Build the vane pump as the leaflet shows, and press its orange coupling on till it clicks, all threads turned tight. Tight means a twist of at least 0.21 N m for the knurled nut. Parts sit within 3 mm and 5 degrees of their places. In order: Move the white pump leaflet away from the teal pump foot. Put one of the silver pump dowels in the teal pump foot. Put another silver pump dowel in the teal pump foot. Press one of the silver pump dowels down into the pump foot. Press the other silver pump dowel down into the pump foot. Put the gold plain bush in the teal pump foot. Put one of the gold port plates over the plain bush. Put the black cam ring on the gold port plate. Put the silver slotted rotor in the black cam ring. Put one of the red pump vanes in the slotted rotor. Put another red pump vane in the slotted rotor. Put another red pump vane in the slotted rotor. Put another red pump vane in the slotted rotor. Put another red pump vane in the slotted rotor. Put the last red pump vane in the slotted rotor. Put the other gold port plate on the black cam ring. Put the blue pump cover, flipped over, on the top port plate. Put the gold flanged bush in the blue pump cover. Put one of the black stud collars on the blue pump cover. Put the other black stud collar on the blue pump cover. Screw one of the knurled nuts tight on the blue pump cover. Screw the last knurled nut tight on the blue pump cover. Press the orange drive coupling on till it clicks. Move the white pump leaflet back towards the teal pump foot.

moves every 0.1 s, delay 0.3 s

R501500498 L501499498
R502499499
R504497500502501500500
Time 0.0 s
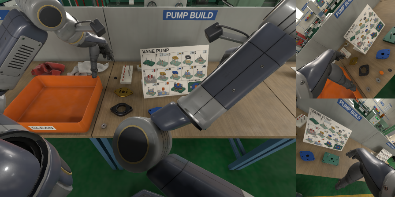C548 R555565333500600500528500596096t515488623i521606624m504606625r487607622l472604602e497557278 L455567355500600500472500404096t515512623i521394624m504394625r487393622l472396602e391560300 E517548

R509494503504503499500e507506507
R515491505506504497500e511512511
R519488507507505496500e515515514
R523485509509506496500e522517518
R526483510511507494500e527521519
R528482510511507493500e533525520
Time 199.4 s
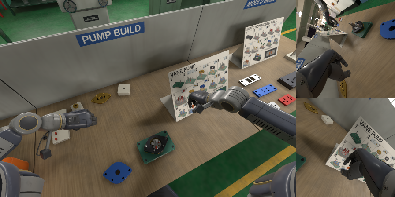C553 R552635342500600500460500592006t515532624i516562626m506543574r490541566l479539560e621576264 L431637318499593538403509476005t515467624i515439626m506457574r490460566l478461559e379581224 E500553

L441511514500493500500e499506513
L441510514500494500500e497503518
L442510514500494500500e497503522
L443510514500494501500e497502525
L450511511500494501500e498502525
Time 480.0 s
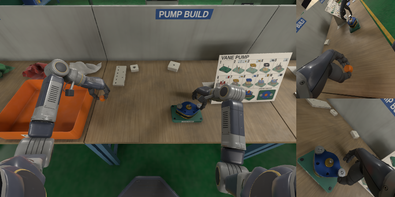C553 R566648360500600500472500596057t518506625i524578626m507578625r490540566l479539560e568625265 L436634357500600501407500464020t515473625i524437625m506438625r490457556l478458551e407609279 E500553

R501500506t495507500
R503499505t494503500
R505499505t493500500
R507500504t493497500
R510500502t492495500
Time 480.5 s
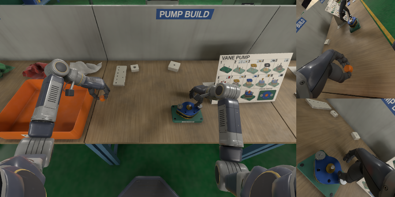C553 R563648363500600500472500596041t523522624i524578626m507578625r490540566l479539560e569625266 L436635357500600501407500464020t515473625i524437625m506438625r490457556l478458551e407608279 E500553

R512500500t492493501
R511500498t492491501 Lt501484495m500503499
R509501495t493489501
R508502492t495487501
R506501490t496485501
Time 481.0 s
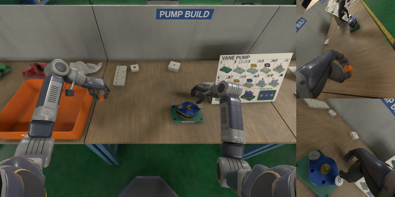C553 R566647365500600501473499596037t517526623i524578626m507578625r490540566l479539560e571624268 L436635357500600500407500464020t515473625i524437625m506438625r490457556l478458551e407608279 E500553

R502501489t498483501
R498502489t501482501
R495502489t504484501
R492502489t506482501
R490502490t509481501 Lt503485496
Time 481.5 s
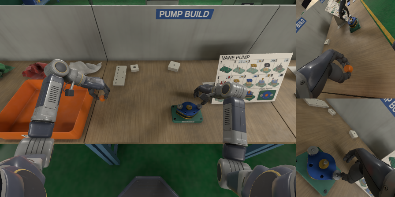C553 R569647363500600501473499596041t509522623i524578626m507578625r490540566l479539560e570624266 L436635357500600500407500464020t514472624i524437625m506438625r490457556l478458551e407609278 E500553

R487501492t513479501
R486501493t517478502
R485502495t521479502
R486504496t526485501
Rt521501500
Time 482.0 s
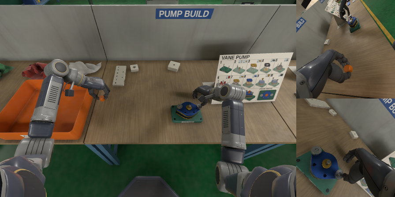C553 R567647361501600502472499596042t502521622i524578626m507578625r490540566l479539560e568625264 L436635356499600500407500464020t515472624i524437625m506438625r490457556l478458551e406609278 E500553

Rt501511501
Rt491514501
Rt490512501
Rt493509500
Rt493509499
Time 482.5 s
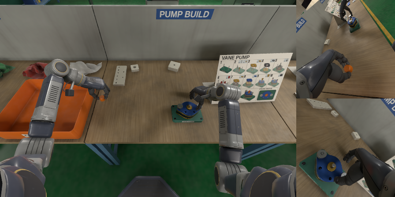C553 R563648361500600500472500596062t526501624i524578626m507578625r490540566l479539560e568625265 L436635357500600501407500464020t515472624i524437625m506438625r490457556l478458551e407608279 E500553

Rt493509499
R502499503t492509499
R502499505t492509499
R502499506t491509499e507496506
R504499506t491507499
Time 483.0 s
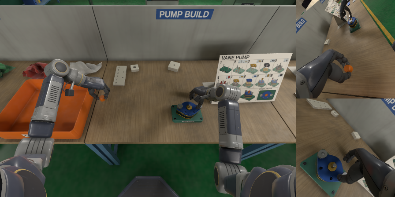C553 R563648361500600500473500596051t519512625i524578626m507578625r490540566l479539560e568626265 L436635357500600501407500464020t515472624i524437625m506438625r490457556l478458551e407609279 E500553

R506499506t490507498
R508499507t489508498
R510498506
R512498505t487509498
R513498505t485510498
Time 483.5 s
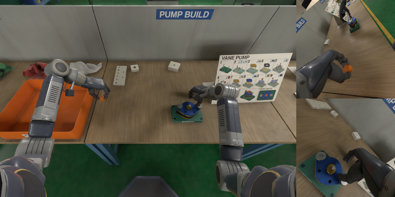C553 R562648363499600500473500596048t519515625i524578626m507578625r490540566l479539560e570625267 L436635357500600501407500464020t515472624i524437625m506438625r490457556l478458551e407609279 E500553

R501500499500500500500t482511498
Rt480511497
Rt482511497
R506500502
Rt484510497
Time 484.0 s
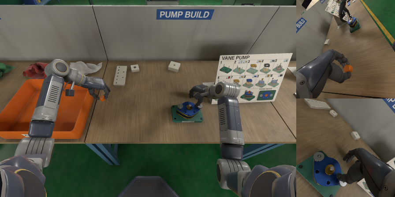C553 R563648364499600499474501597048t519515625i524578626m507578625r490540566l479539560e570624268 L436635357500600501407500464020t515472624i524437625m506438625r490457556l478458551e408608279 E500553

hold
R507499503t490509498i500497500m500497500
R507499509502498499500t497511499i499495499m500495499r500500499l500500499
R508498516503497498500t500524495i499488498m499489497r500500497l500500498
R513498518t502534489i498482496m499483495l501500497
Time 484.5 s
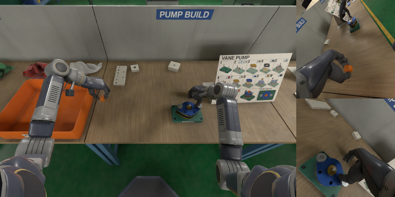C553 R562648363498600498474501597046t516516624i524578626m507578625r490540566l479539560e570624268 L436635357500600501407500464020t515472624i524437625m506438625r490457556l478458551e408608280 E500553

R516498514t501491501i501503500m500503501r500500501l500500501
R520498505t499479505i501510502
R523499495
R520499486
R515500480
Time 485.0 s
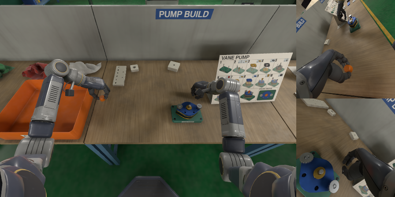C553 R567648370500600500471500596019t516534621i523568624m506568624r490540565l479539559e572622272 L436635357500600500407500464020t515472624i524437625m506438625r490457556l478458551e407608278 E500553

R507500477
R499499476
R490499478
R484500482
R487501490
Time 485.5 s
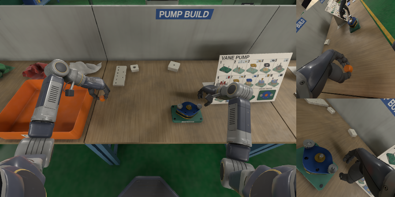C553 R575648363500600501471499596041t515519624i524574626m506574625r490540566l478539560e572623267 L436635357500600500407500464020t515472624i524437625m506438625r490457556l478458551e407609279 E500553

R495501496
hold
hold
hold
hold
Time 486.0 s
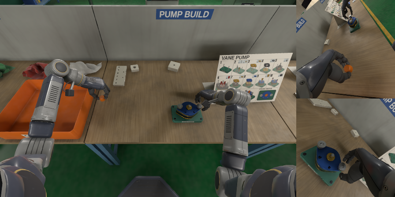C553 R570648356500600501471499596041t515519624i524574626m506574625r490540566l478539560e568626261 L436635357500600501407500464020t515472624i524437625m506438625r490457556l478458551e407609279 E500553

R496500497t500504500i500496500m500497500
R493500496500501500500t500506500i500494500m500495500
Ri500494500
Rt500505500i500494500m500495500
Rt500504500i500494500m500495500
R500500499t500499500i500494500m500495500
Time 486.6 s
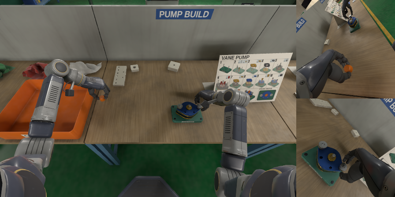C553 R569649355500600501472499596034t515522624i524571626m506571625r490540566l478539560e567627260 L436635357500600501407500464020t515472624i524437625m506438625r490457556l478458551e407609279 E500553

Ri500499499m500495500
Rm500495500
Rt500502500i500497500m500500499
R500499498500502500500t501513497i499492499m500496498r500500499l501501499
R500499498500511500500t502523494i498487497m500491496r500500497l501500497
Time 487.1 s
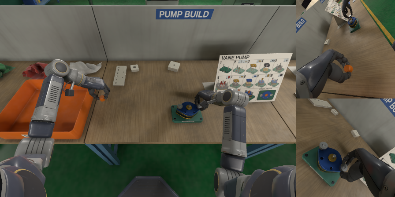C553 R568648355500600501472499596026t515524625i524565626m506565625r490540566l478539560e567627260 L436635357500600501407500464020t515472624i524437625m506438625r490457556l478458551e407609279 E500553

R500499499500521500500i498488496l501500497
R501499499500526500500t504519494r500500497
R501499499500527500500t506522493i498488495m499489495r500500497l501500497
R501499499500527500500t509525492i497487495m499487494
R500499499500527500500t510527491i497486495m499487494r500500497l500500498
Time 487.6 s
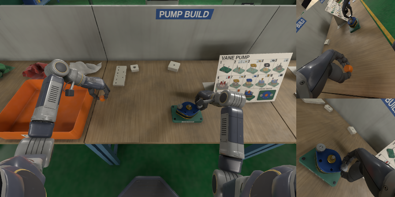C553 R568649355500600500488500599022t512526624i524563626m507564625r490540563l479539557e564628258 L436635357500600500407500464020t515472624i524437625m506438625r490457556l478458551e407609279 E500553

R500499499500527500500t512527491r500501497l500500498
R500499499501527500500i497485495l500501498
R500499499501527500500t514526491r500501498l500501498
R499499499500527500500
R500499499500527500500t516527491r499501499l500501499e505495519
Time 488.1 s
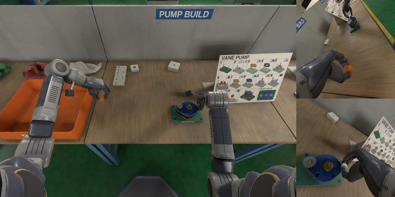C553 R568649355500600500538500592020t508528623i525562625m507563624r490540559l479539554e561628258 L436635357500600501407500464020t515472624i524437625m506438625r490457556l478458551e407609279 E500553

R501499499500525500500
R501499499500516500500
Rm499485494r500501499l500501499
R501499498500502500500
Rt515528490r500501499
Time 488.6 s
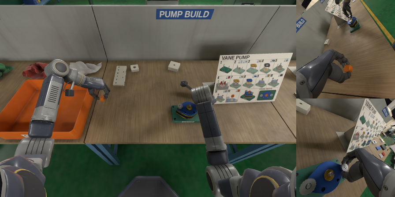C553 R568649355501600501577499564021t510527624i525561625m507564625r490541557l478541552e562627265 L436635357500600500407500464020t515472624i524437625m506438625r490457556l478458551e407609279 E500553

hold
hold
Rt516528490
hold
hold
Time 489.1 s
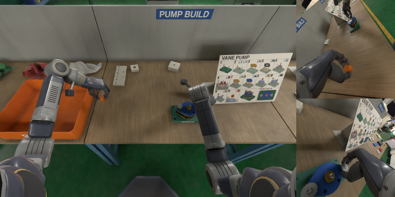C553 R568649355501600501580499560021t511527624i525561625m507565625r490543556l478542551e562626266 L436635357500600500407500464020t515472624i524437625m506438625r490457556l478458551e407609279 E500553

R501499499t513523493i496488496m499487495
Rt497507498i499496499m499495498
Rt490493501i501502500m500501500
Rt490492501i501504500m501503500
Rt489493500i501505500m501503500
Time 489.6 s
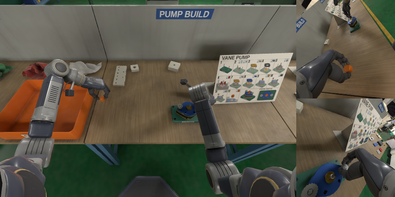C553 R568649355501600501580499560014t526532623i524559625m507564625r490543556l478542551e562626266 L436635357500600500407500464020t515472624i524437625m506438625r490457556l478458551e407609278 E500553

Rt492496500i500505500m500504500
Rt497491500i500514500m500510500r500498503l500499501
Rt500493500i499513500r500498506l501498505
Rt502495500i499508500m499506500r500499505l500499504
Rt502499500i499502500r500500503l500499503
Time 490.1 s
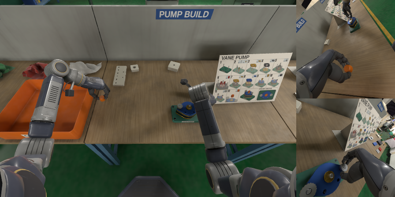C553 R568648355501600501581499559031t513522624i525567625m507569625r490542556l478542551e562626266 L436635357500600501407500464020t515472624i524437625m506438625r490457556l478458551e407609279 E500553

Ri499500500r500500502l501498503 Lt504485496
Rr500500502
Rr500500502l501499502 L501498499
Rr500500502 L504490499
R501498499r500500502l500501501 L509481498500499500500
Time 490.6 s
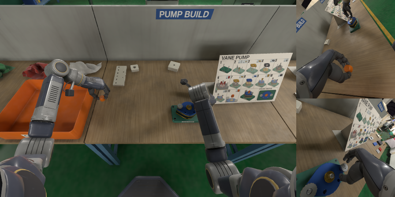C553 R568648355501600501581499559046t515516624i524577625m506577625r490541562l479538557e562626266 L436635357500600501407500464020t516473624i524437625m506438625r490457556l478458551e407609279 E500553

R503490499500498501500r500500502 L524484498500497500500t501484496i498513495
R506480500500496501500l500501501 L541491497500496500500
R516477502500490500500 L554496497500495500500t502483495
R527479505500482500500 L562498497500493500500
R534480507500476500500 L566499496500493500500e520504510
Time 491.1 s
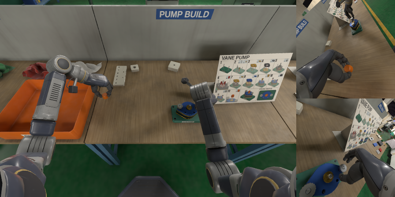C553 R569645355500600500579500561046t515516624i524577625m506577625r490540566l479539559e562626267 L444629357500600500408500461020t515473624i524437625m506438625r490457556l478458551e408608280 E500553

R539479508500473500500 L567500496500493500500e520501512
R540479508500472500500 L567499497500493499500e523500515
R539480508500473500500 L567499496500493499500e526498517
R534484507500476500500 L566499496501493500500e528495519
R527491505501480499500 L565499497501493500500e531492520
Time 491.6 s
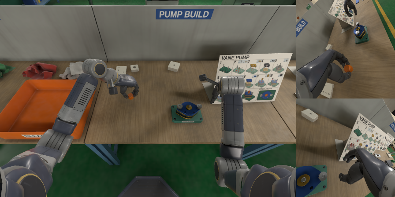C553 R583635359500600500554500584046t515516624i524577625m506577625r490541566l479539559e568624269 L474629356499600500413499451020t515473624i524437625m506438625r490457556l478458551e418611285 E500553

R516503502501487499500 L565500496500493499500e534490520
R507512500500494500500 L565500496500493499500e538488520
R501510499 L565499496500492499500e542485518
R499503499 L564499497501492499500e545482516
L563499497501493499500
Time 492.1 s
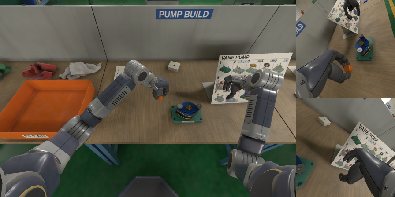C553 R600630363500600500516500599046t515516624i524577625m506577625r490541566l479539559e579619273 L515629355499600500421499439020t515473624i524437625m506438625r490457556l478458551e434607296 E500553

L559501497500494499500
L544512498500495500500
L525524498501496500500
L509526500
L500522500
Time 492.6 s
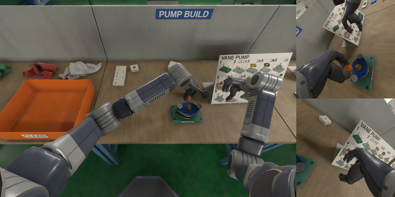C553 R600632363500600500515500599046t515516624i524577625m506577625r490541566l479539559e578619272 L550629354500600500429500430020t515473624i524437625m506438625r490457556l478458551e459597304 E500553

L498513499500500499500
L498504499
hold
hold
hold
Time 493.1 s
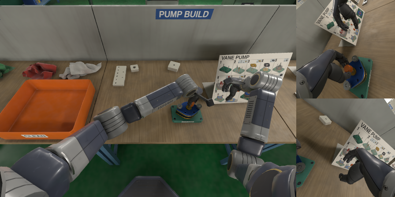C553 R600632363500600500515500599046t515516624i524577625m506577625r490541566l479539559e578619272 L555640354500600500431500428020t515473624i524437625m506438625r490457556l478458551e466599302 E500553

hold
R498499499 L498499499
R497499499 L496499499
hold
L498499499
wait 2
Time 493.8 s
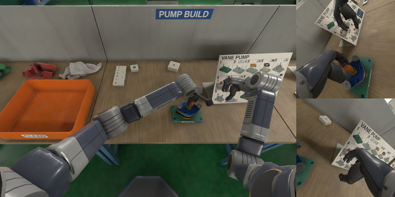C553 R600632363500600500515500599046t515516624i524577625m506577625r490541566l479539559e578619272 L554640354500600500431500428020t515473624i524437625m506438625r490457556l478458551e465599302 E500553

L499502499
L499505499
L499505499
L499503499
L499503499
L499503498
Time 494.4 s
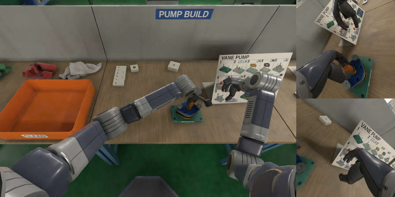C553 R600632363500600500515500599046t515516624i524577625m506577625r490541566l479539559e578619272 L554642355500600500431500428020t515473624i524437625m506438625r490457556l478458551e465599301 E500553

L499502499
L499502499
hold
hold
L499500499t503479494i497515495m500505499
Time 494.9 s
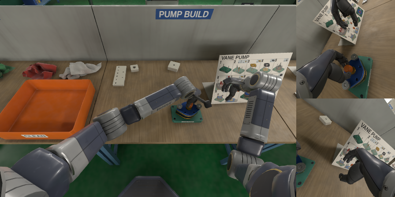C553 R600632363500600500515500599046t515516624i524577625m506577625r490541566l479539559e578619272 L554644355500600500431500428020t515473624i524437625m506438625r490457556l478458551e465600301 E500553

Lt505469488i496520492m500510496l500500501
Lt505467487i496521491m500511495
L499501499t505466486i496522491m500512495
L499502499t504474491i497519493m500508497r500500499l501500499
L499503498t504475492
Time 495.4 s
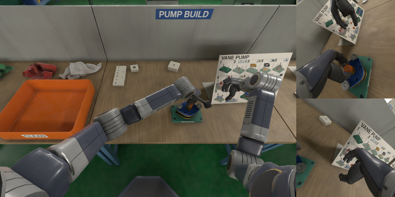C553 R600632363500600500515500599046t515516624i524577625m506577625r490541566l479539559e578619272 L554644355500600500431500428019t515472624i524437625m506438625r490457556l478458551e465600301 E500553

L499505498t505471490i498520493m499509497
L498507499t505468488i497521492m499511496
L498508499t506466486i496522491m499512495l500500501
L499507499
L498508498499500501500
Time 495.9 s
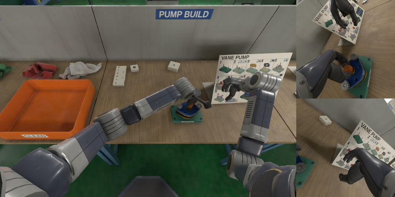C553 R600632363500600500515500599046t515516624i524577625m506577625r490541566l479539559e578619272 L554645355501600501431501428019t515472624i524438625m506439625r490457556l478458550e465600301 E500553

L498509499
L498510499
L498510498
L498510498
hold
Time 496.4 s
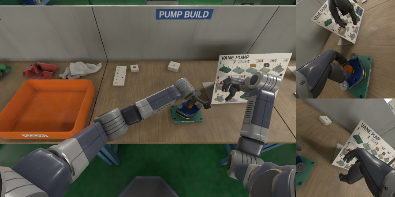C553 R600632363500600500515500599046t515516624i524577625m506577625r490541566l479539559e579619273 L554646355500600500430500428018t515472624i523438625m505439625r490457556l478458551e466600301 E500553

hold
L498511498
L498512498
L498514498t504465485i498519493m500513493
L498514498
hold
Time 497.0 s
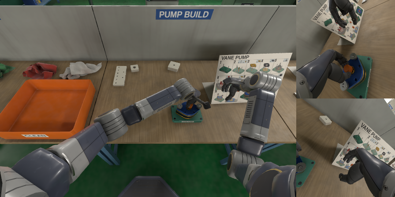C553 R600632363500600500515500599046t515516624i524577625m506577625r490541566l479539559e579619273 L555646356501600500430501428018t514472624i523438625m505440624r490457556l478458551e466600301 E500553

L498510498
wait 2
L498506498
L498503498
L498501498
L498499498
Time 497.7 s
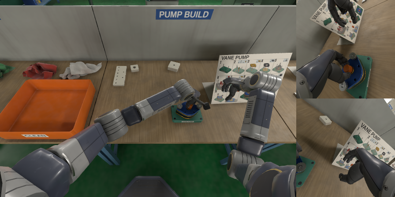C553 R600632363500600500515500599046t515516624i524577625m506577625r490541566l479539559e579619273 L555648356501600500431501428018t513472624i523438625m506440624r490457556l478458551e466600301 E500553

L498497498
L498496498
Lt505472490i498515495m500511495
L499496499i498516495
Lt505469488i497518494m500513494
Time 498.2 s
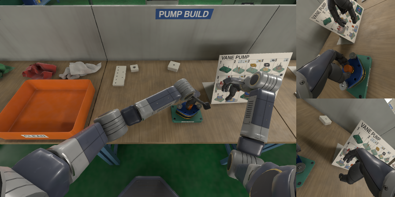C553 R600632363500600500515500599046t515516624i524577625m506577625r490541566l479539559e578619272 L554647354500600499431499428018t513472624i524438625m506439624r490457556l478458551e466600300 E500553

Lt505465486i496520493m499515493
hold
Li496520492
hold
L499499499
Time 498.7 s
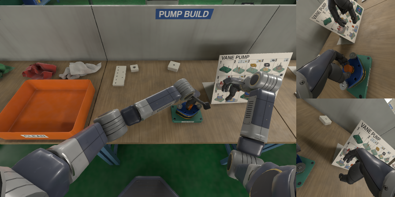C553 R599632362500600500515500599046t515516624i524577625m506577625r490541566l479539559e578619272 L554647354500600499431499428018t513472624i524438626m505440624r490457556l478458551e465601300 E500553

hold
hold
hold
hold
hold
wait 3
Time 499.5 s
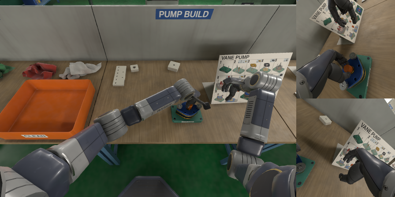C553 R600632363500600500515500599046t515516624i524577625m506577625r490541566l479539559e578619272 L554647355500600500431500428018t513472624i523438626m505440624r490457556l478458551e465601300 E500553

R498488499t500498500i500502500m500502500 L499498499t504477492i499513495m501509495
R497475501500498500500 L498497499t501494499i500503499m500502499
R494465507499493500500 Lt500501500i500499500m500499500
R492457512496488501500 L499497498t500502500i499498500m499498500
R494448510491484501500 Lt500503500i499497500m500497500
R500441503487482500500 L499496499t500504500i499495500m500495500r500500501l500500501
R510441491484486499500 L498488499t501508499i500490499m501489500r500501504l501502503
